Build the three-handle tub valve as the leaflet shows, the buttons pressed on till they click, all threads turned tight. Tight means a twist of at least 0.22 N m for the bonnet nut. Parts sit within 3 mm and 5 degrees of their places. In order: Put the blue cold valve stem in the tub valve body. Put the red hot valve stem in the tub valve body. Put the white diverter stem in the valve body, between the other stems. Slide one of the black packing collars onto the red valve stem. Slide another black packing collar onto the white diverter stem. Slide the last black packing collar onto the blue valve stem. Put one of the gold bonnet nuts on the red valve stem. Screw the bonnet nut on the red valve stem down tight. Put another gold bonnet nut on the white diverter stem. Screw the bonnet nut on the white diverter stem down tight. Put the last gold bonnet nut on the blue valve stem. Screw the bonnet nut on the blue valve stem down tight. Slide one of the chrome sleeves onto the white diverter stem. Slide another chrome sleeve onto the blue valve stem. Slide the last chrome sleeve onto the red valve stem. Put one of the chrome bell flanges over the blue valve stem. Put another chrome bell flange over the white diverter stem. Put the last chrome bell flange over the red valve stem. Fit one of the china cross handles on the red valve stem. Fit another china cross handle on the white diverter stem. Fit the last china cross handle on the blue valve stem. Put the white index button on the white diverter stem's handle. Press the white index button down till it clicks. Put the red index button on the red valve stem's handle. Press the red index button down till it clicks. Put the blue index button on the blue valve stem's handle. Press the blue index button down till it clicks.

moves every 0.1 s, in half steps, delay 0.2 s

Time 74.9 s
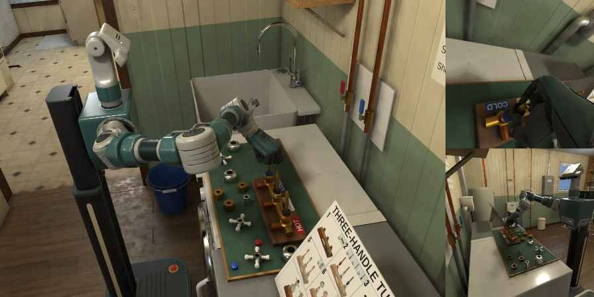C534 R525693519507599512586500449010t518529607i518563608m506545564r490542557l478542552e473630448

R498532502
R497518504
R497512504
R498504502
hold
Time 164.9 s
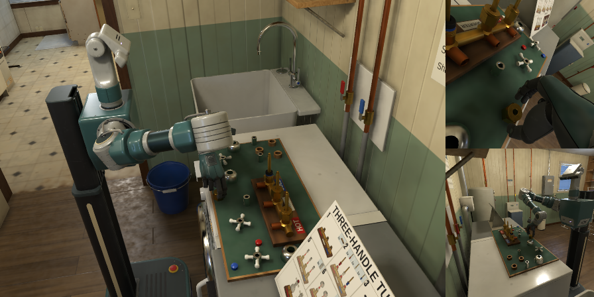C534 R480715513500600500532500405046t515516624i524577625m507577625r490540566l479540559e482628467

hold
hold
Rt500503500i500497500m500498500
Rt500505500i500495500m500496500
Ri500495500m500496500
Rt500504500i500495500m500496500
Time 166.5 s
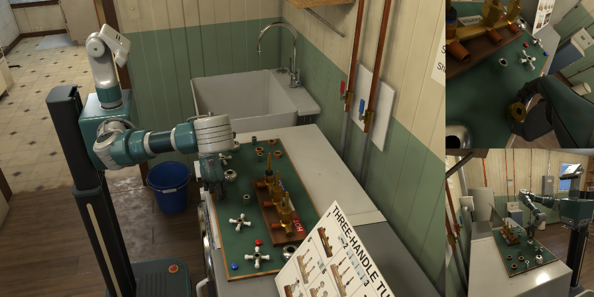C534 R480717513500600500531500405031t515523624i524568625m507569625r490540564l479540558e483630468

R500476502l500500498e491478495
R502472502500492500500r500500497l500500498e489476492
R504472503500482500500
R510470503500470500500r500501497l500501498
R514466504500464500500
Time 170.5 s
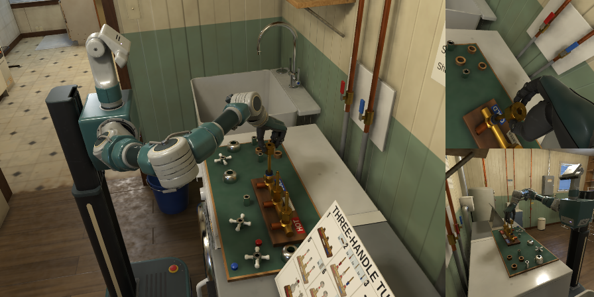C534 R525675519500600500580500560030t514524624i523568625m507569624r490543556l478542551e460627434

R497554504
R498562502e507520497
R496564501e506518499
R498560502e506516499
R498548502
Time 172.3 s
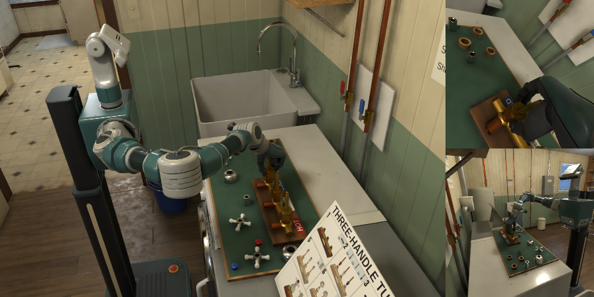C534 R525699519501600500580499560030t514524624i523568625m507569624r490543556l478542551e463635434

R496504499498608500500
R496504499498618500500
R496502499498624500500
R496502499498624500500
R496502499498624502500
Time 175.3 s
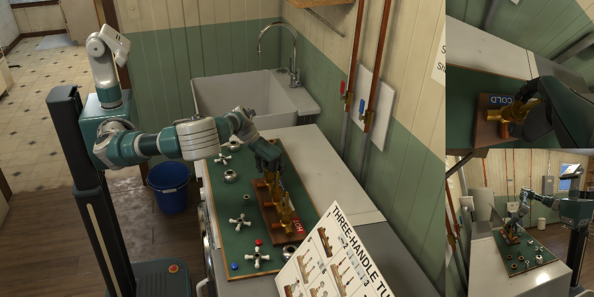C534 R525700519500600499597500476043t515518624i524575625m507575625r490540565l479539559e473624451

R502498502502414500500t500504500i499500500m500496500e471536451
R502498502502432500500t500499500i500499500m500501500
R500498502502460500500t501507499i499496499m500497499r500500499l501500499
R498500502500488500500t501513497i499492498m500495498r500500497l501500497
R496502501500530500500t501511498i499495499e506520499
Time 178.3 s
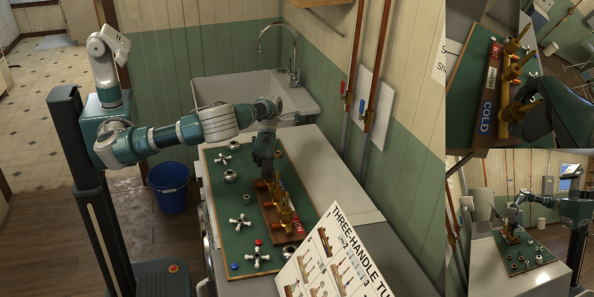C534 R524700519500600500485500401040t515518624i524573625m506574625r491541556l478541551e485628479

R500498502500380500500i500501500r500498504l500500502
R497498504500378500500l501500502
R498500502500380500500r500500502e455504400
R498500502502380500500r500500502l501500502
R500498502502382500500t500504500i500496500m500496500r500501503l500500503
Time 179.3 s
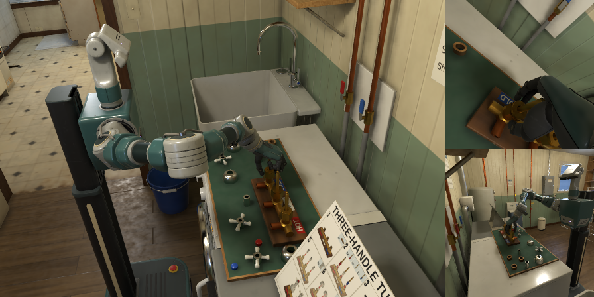C534 R525700519500600499595500530035t515522624i524573625m506571625r490540566l479539560e466628440

Rt500514497i499493499m500494498r500500497l501500497
Rt501522494i499489498m500491497
Rt500521494r500500497l501501497
Rt500522494i499492499m499490497r500500497l501501497
R500500502500516500500r500500497e503514496
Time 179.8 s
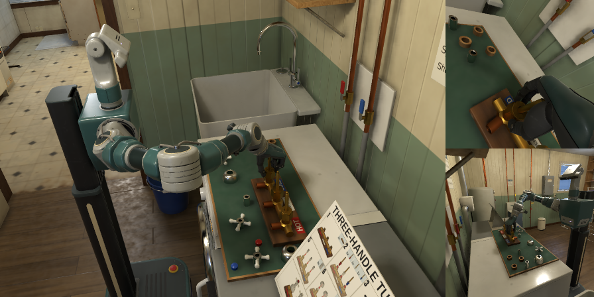C534 R525700519500600500580500560031t516523624i523569625m506569625r490540564l479539558e463632435

R498500500500550500500r500500497l500500498e513524506
R500500500498580502500r500500497l500500498
R500502500498602502500t501519495i499493498m500491497l500500498
R500502500498614500500r500501497l500501498
R498500498498620500500t501520495
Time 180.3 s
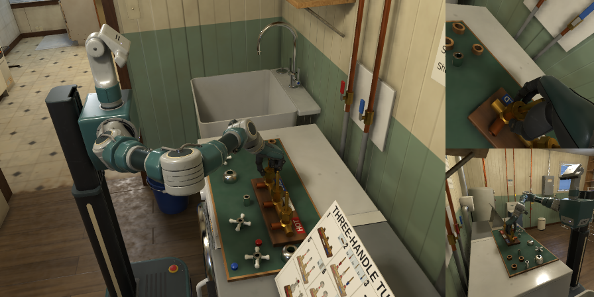C534 R525700519500600500594500535030t515524624i524569625m506569625r490540560l479540554e466634436

R498500498498622500500t501520494m500490497l500501499
R498500498498622500500t501521494i499492498r499501499l500501499
R498500498498622500500i499493498e546500596
R496500497498622502500e536490597
R496500497498622502500t500520495m500491497r500501499e526480595
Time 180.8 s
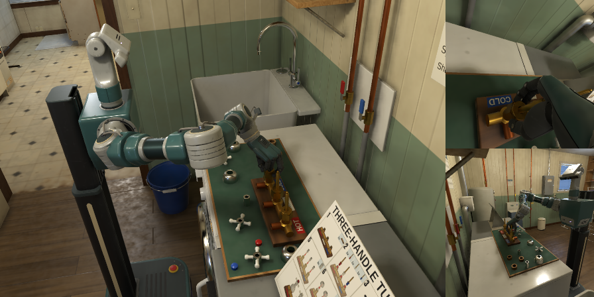C534 R525700519501600501580500440030t515524624i524569625m506569625r490541557l478541552e479631457

R494500497500624502500e517478588
R494498497500624500500
R494498499500622500500e515518549
R494500499500620502500t501518495i499495499m499493498
R494498501500604502500t500508498i499498499m500497499
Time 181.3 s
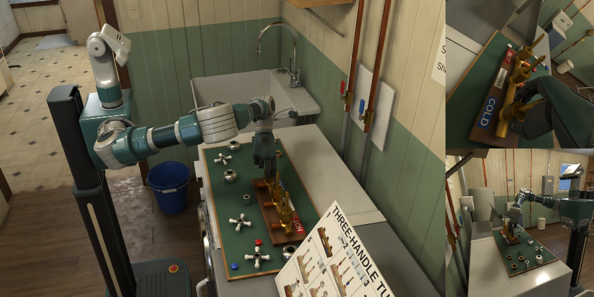C534 R525700519501600500488500401030t515524624i524568625m507569625r490543556l478542551e485628478

R494498501502582502500t501500500i500501500m500501500
R494498501502550500500t500499500i500502500
R496500501502520500500t501499500i500502500m500502500
R498500502500468500500t500499500i500503500m500503500
R500500502500418500500t500497500i500505500m500506500r500500501
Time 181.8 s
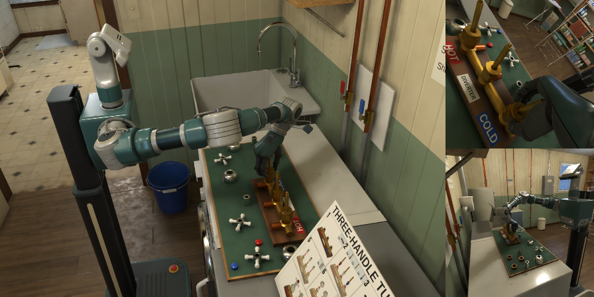C534 R524700518500600500421500438034t515521625i524569624m507569625r490543556l478542551e487634481

R497500504500386500500t500497500i500504501r500498503l501498503e490468497
R496500501502378500500r500498506l501498505
R498498500500378500500i500501500r500499504l500499504
R498498500500380500500t500501500i500501500l500499502
R500498502500380500500r500500502l500500502e475472439
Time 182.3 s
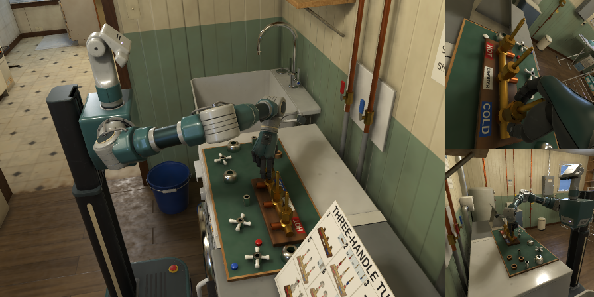C534 R524701519500600500475500403043t515517625i524575625m507575625r490541559l479540554e485629480

R498500502502380500500
R498498502500380500500r500500502
R498500502500380500500r500500502l500500502e458498405
R500498502500380500500r500500502
R498500502502380500500t500502500i500499500m500499500r500499502l501499502
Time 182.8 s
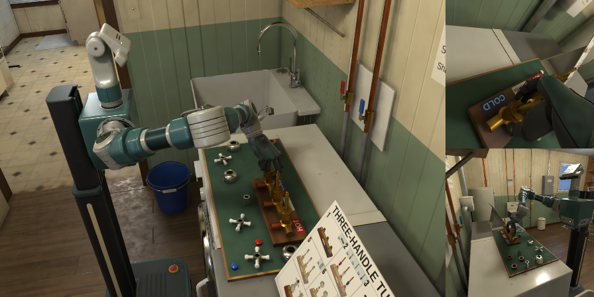C534 R525701519500600500571500429043t515518625i524576625m507576625r490541563l478540557e479623463

R498498502502386498500t500506500i500495500m500495500e446526405
R498498502502394498500r500500501
R499498504502406498500t500505500i500495500m500495500
R501498504502420500500t500501500i499500500m500499500e475542454
R500498502502442500500t500507498i499497499m500497499r500500499l500501499
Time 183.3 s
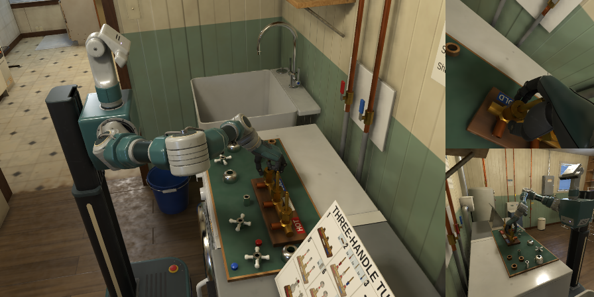C534 R525700519500600499598500521035t515522625i524572625m506573625r490540566l479539559e467627441

R500500498502470500500t501515496i499493499m500494498r500500497l500500498
R498500500500506500500t501516496i499492499m499493498l501500497e501512496
R500500500500546500500t500516496i499492499r500500497l501500497e512520504
R500500500498576500500t499514496i499493498r500500497
R500500500498598500500t499512497i499494498m500495498r500500497l500500497
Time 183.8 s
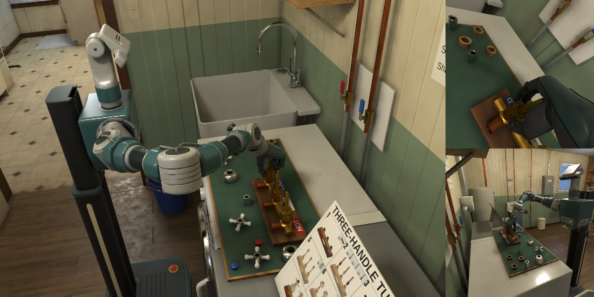C534 R524700519500600500582500558030t516525624i524571625m506570625r490540564l479539558e463633435

R500500498498612500500r500500497
R500500498500620500500r500500497l500500498
R498500498500622500500r500501497l500501498
R498500498498622502500t499514497e553488601
R496498497498622502500t500516495i499493498m500494498
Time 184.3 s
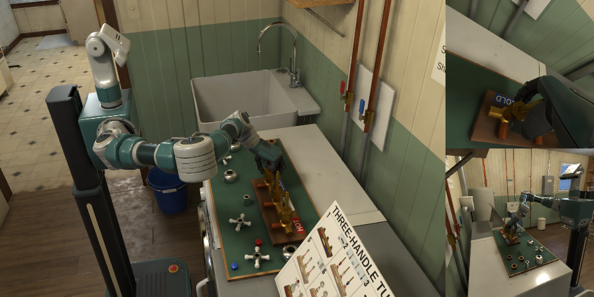C534 R525701519501600501598500480030t516525624i524570625m506570624r490540559l479539554e473633447

R496498497498622502500t499514497i499494499m500495499r499501499l500501499e537492599
R494500497498624502500t500517496i499493499m500494499e526480595
R494498497498624502500t500519495i499492499m500493498l500501499e519482588
R494498499498622500500r500501499l500501499e515498571
R494498499500622500500
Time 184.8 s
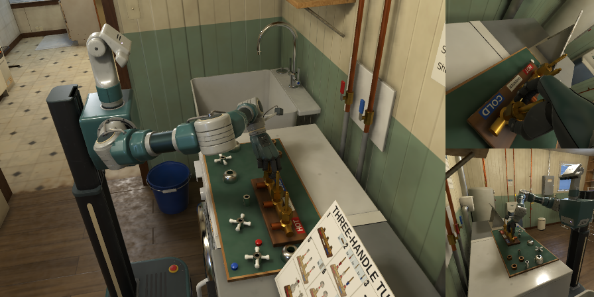C534 R525701519501600501532500405030t516525624i524569625m506569625r490541557l478541552e484630470

R494498499500622500500t499517495i498493498m500494498
R494498501502606502500t500508498i499497499m500497499e511530518
R494498501502584502500t501500500i500501500m500501500r500499501
R493498503502552500500t501499500
Rt500499500i500502500m500502500
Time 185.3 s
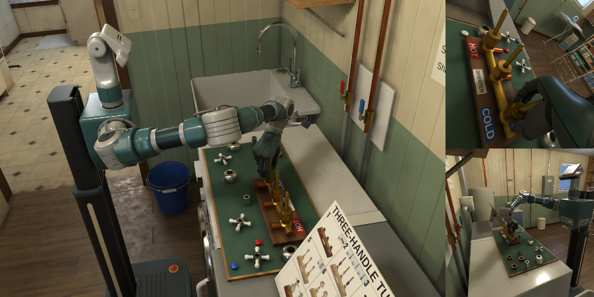C534 R525701519501600499436500423030t515524624i524569625m507569625r490542556l478542551e487633481

R498500502502474500500t500499500i500503500m500503500
R498500500500424500500t500498500i500504500m500505500
R498500502500390500500t499496500i500504500r500500502l500500503
R498498502500378500500r500499506l500499504e487464482
R498498500500378500500m500502500l501498506
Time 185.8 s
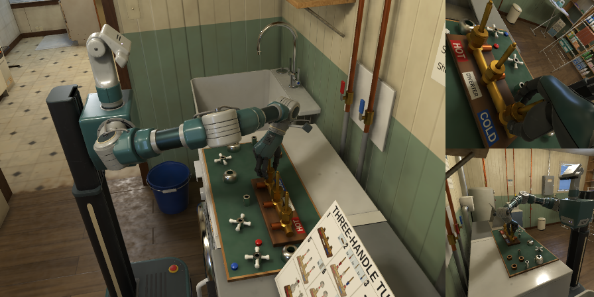C534 R525701518501600500436500423037t516520625i524573625m507572625r490541557l478542551e487633481

R498498500500378500500r500500503
R498500502500380500500m500501501r500500502l500500503
R498500502500380500500t500501500r500500502l500500502e471478429
R498500502500380500500
R498498502500380500500r500500502
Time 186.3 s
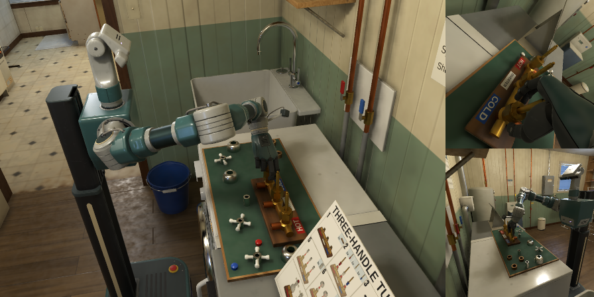C534 R525701518500600500534500406044t515517624i524575625m507576625r490540563l479540557e482625472

R498498502500380500500r500500502l500499501
R498498502502380500500t500501500m500498500e447518399
R500500502502384498500t500505500i500496500m500494500
R499498504502392498500
R500498502502404498500t500505500i500496500m500494500l501500500
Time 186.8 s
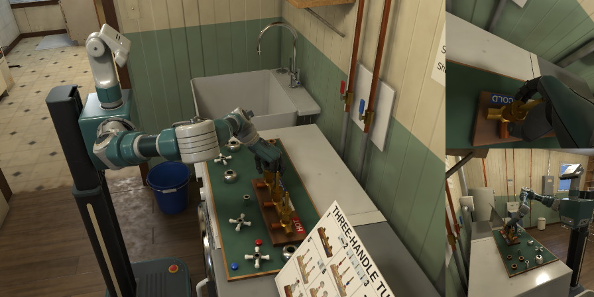C534 R525701519500600499598500482042t515518624i524575625m507576626r490540566l478539559e472625449

R500498502502420500500t500504500i500496500m500499499e473538453
R500498502502440498500t500503499i499499500m500497499
R500498502500468498500t500508498i499497499m500495498r500500497l500501498
R498498502500488500500t501513497i499496499m500492498l501500497
Rt501514497i499495499r500500497
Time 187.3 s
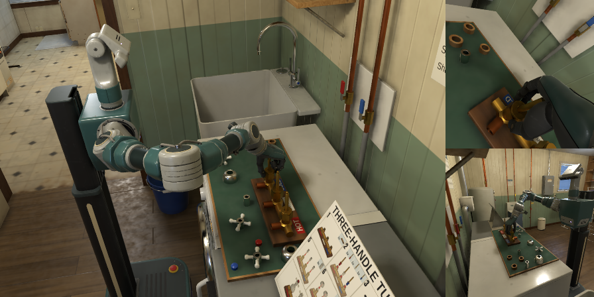C534 R525701519500600500583500555033t515523625i524570625m506571625r490540566l479539559e464632435

R497498504t501515496i499495499r500500497l501500498
R497498504500504500500t501517496i499493499m500491497r500500497l500500498
R495500503500528500500t501519494i499492498m500490496l500500498e508514503
R495500503498562500500r500500497l500500498e517520509
R498500502498590500500t503521494i499491498m500488496l500501498
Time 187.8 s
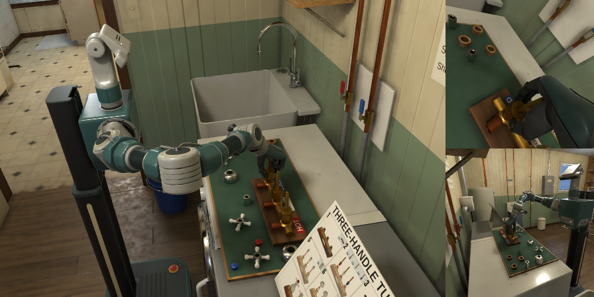C534 R525701519500600500581500559030t515524624i523569625m506570625r490540562l479539556e463633435

R498500502498606500500r500501497l500501498
R498500502498616500500
R498500502498622500500e559478592
R498500500498624500500r499501498l500501499
R498498500498624500500
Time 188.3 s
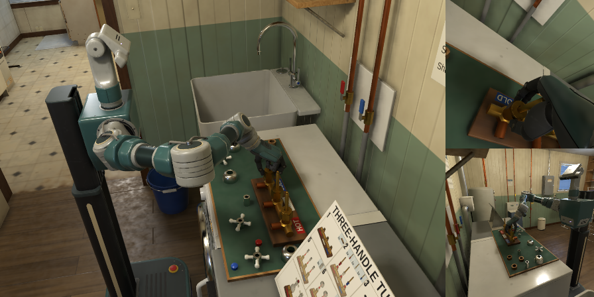C534 R525701519500600500600500491029t514525624i524569625m507570625r490541558l479540553e472633444

R498498500498624500500e544502598
R498500500498624502500m499489497r500502499l500501499e533488598
R498498500498624502500e522476594
R498498500498624500500e515482583
R498498500498624500500t504520495m500491497
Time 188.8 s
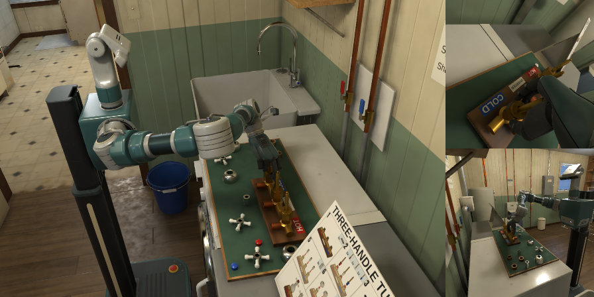C534 R525701519500600501542501409029t514525624i524568625m506569625r490542556l478541551e483631468

R498498500498624500500
R498498500498616500500t502513497i499495499m500494498
R498498500498596500500t500503500i500499500m500499500
R498498500500568500500t500499500i500501500m500501500
R498498500500538500500t500499500i500502500m500501500
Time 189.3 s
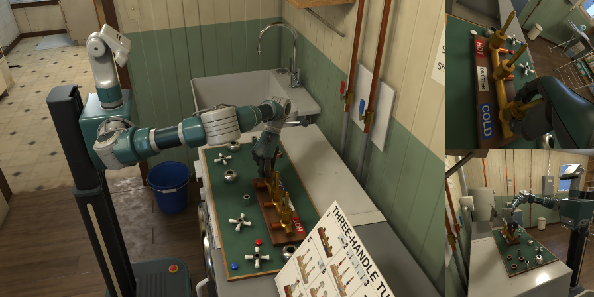C534 R525701519501600500443500418029t515524624i524569625m505568625r490543556l478542551e487633481

R496498499500500500500t501499500i500502500m500502500e499496504
R496498499500448500500t501499500i500503500m500503500e497480508
R496498499500404500500t501496500i500504500m500506500r500499502l500499501
R498500502500382500500t501496499i500504500r500496503l501497503
R498500502500378500500t501497500m501503500r500499505l500499504
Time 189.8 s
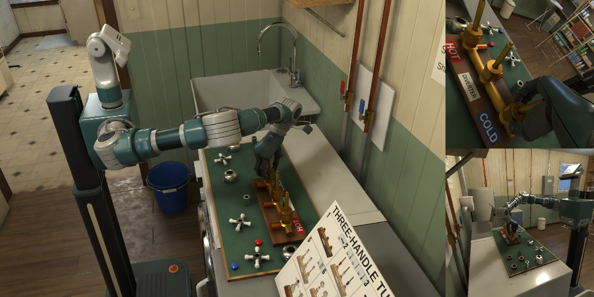C534 R525701519500600500429501429035t514521624i524571625m505571626r490543556l478542551e487633481

R498498500500380500500r500499504l500499503
R498498500500380500500i500501500r500502505l501499506e477468450
R498498502500380498500r500499505
R497498504500380498500r500499504
R498500502500380500500
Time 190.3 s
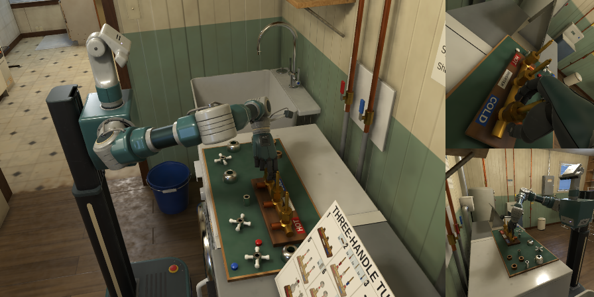C534 R525701518500600500524500403043t515517624i524575625m506576626r490541562l478540556e483626473

R498500502500380500500r500500501e456502402
R498500502500378500500
R498498502502382500500t500504500i500497500m500495500
R500498502502388498500t500505500i500496500m500494500e449528413
R500498502502396498500t500505500i500496500m500494500
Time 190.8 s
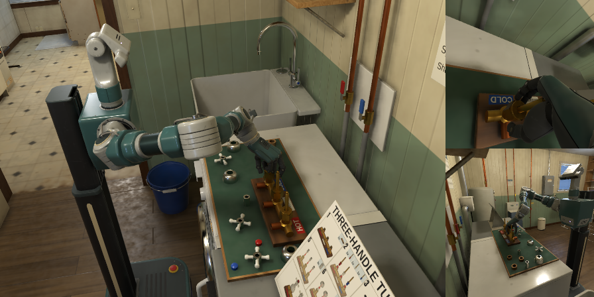C534 R525701519500600500596500472043t515517624i524576625m506576626r490540566l479539559e473624452

R500498502502412498500t500505500i500501500m500496499e468538446
R502498502502428500500t500504500i500501500m500499499
R502498502502454500500t500505499i500498500m500496499
R500498502t500513497i499492499m500492498r500500497l500501498
R498500502500522500500t500522494i499489498m500489497l501500497e505524497
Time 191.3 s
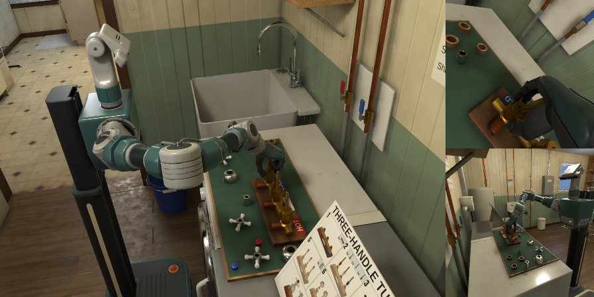C534 R525701519500600500585500552035t516522625i524574625m506570625r490540566l479539559e464632436

R498500500500560500500r500500497e515524508
R498500500498588500500t500516496i499495499m500491497r500500497l501500497
R500500500498604500500t501517496i499494499m499489497r500500497
R500500500498616500500t500514497i499495499m499490497l500500498
R498500498500622500500t500516496r500500497l500500498
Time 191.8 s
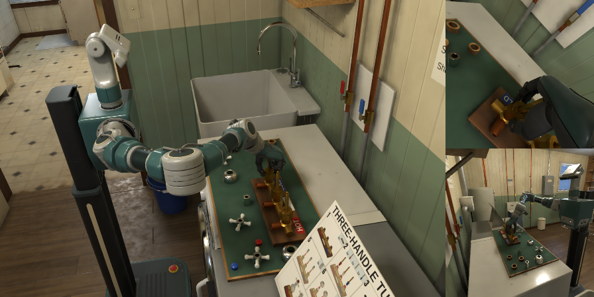C534 R525701519500600500595500530030t516524624i524569625m507569625r490540562l479539556e466635437

R498500498498622500500t500515496m500491497l500500498
R496500497498622502500t500516496r500501497l500501498e551496599
R496500497498622502500t501518496i499494499m500490497
R496500497498622500500t501520495i499493499l500501499e532488594
R494500497498622500500t501521494m499489496r499501499l500501499e522476594
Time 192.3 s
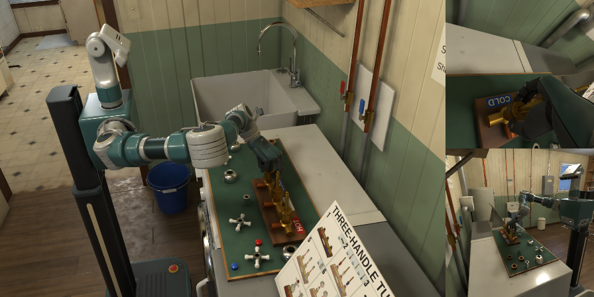C534 R525701519500600501576500435030t516523624i524569625m507569625r490540558l479539553e480632458

R494498499498622500500m499490497e515478585
R496498499500622502500t500519495i499495498m499491497r499501499l500501499
R496498499500622502500t499517495r500501499e513520545
R494500499500616500500t500512497i499497499m500494498e509514534
R494498501500596500500t500504499i500499500m500498499
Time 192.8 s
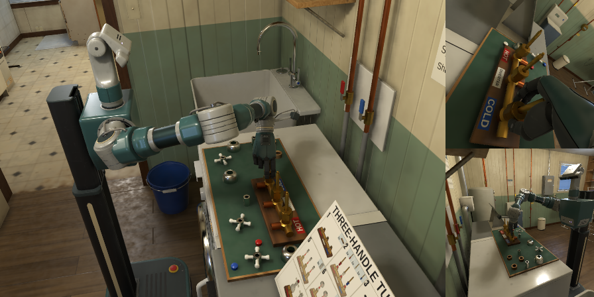C534 R525701519501600500482500402030t516523624i524568625m506568626r490542557l478541551e485629479

R496498501500572500500t501500500i500501501m500501500r500499501l500499501
R496498501502540500500t501500500i500502500m500502500
R498500502502506498500t501499500i500502500m500503500
R498500502502452498500t500499500i500503500m500503500
R498500502500406500500t500496500i500506500m500506500r500500502l501500501e491472503
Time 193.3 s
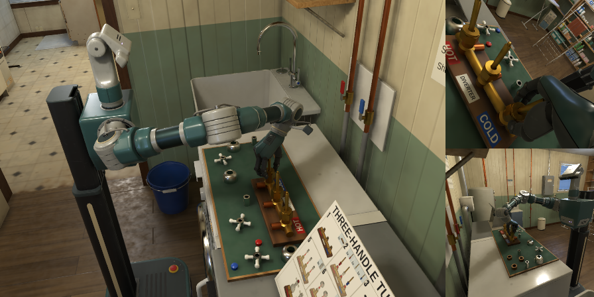C534 R524701519500600499421500439033t516521624i524569625m506569625r490541557l478541552e487633482

R498498502500382500500t499496500l500500503
R498498500500378500500t499497500r500499505l501499503
R498498498500380500500t499500500l501498503
R498500500500380500500l501498503e477468450
R498500502500380500500r500500502l501499503
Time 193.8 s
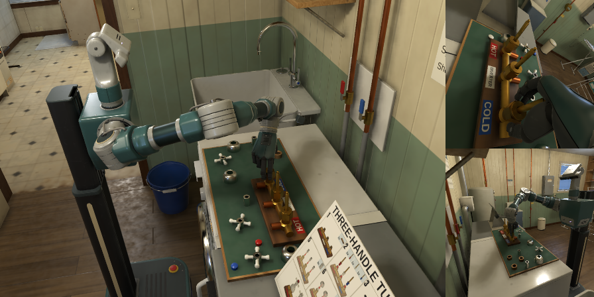C534 R525701519500600500481500402044t516517624i524576625m506575625r490541560l478540554e485626480

R498498502500380498500r500500502
R498498502500380498500r500500502
R498500502500380500500r500500502l500500501e458502403
R497500504500380500500i499500500r500500502e454526390
R499498504502380500500l500501501
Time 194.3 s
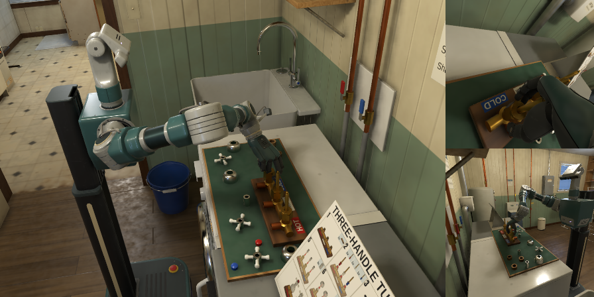C534 R525701519500600500575500434044t515517624i524576625m506576625r490540564l479538558e478621463

R500498500502388498500
R500498500502396498500t500501500m500499500
R500498502502406498500t500505500i500496500m500495500
R502498502502414500500
R502498500502434498500t500505500i500496500m500495500
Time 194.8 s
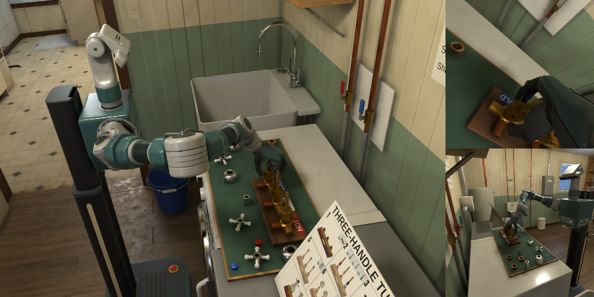C534 R524701519500600499596500527043t515517624i523576625m506576625r490540566l479539559e466628440

R502498500502464498500t500504500i500496500m500496500
R498500502500488500500t499499500i500496500
Rt499500500i500499501m500499500
Rt500508499i500499500m500497499r500500499
R498500500500500500500t501517496i499495499m500493497r500500497l500500498
